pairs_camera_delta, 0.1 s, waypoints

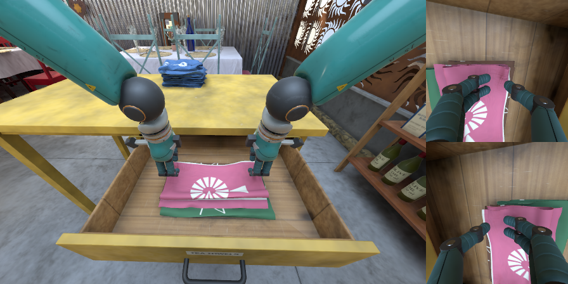R 124 65 429, -1 58 82, 0 82 -58, 23, tips 0 -21 146, 12 19 146, -12 19 147. L -119 66 429, 0 58 81, 1 -81 58, 23, tips 0 21 145, 12 -19 146, -12 -19 146. Base. Head 0 40. Camera 1049, 0 -77 -64

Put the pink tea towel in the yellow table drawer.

R: position x=+0 y=+0 z=+1 rotation rx=-0.6 ry=+0.0 rz=+0.1 grip=+6 thumb thumb_x=+0 thumb_y=-3 thumb_z=+0 index index_x=+0 index_y=+3 index_z=+0 middle middle_x=+0 middle_y=+3 middle_z=+0 | L: position x=+0 y=+0 z=+2 rotation rx=-0.7 ry=-0.1 rz=+0.0 grip=+6 thumb thumb_x=+0 thumb_y=+3 thumb_z=+1 index index_x=+0 index_y=-4 index_z=+0 middle middle_x=+0 middle_y=-5 middle_z=+0 | base forward=+0 left=+0 turn_left=+0.0 | head pan=+0.0 tilt=-0.2
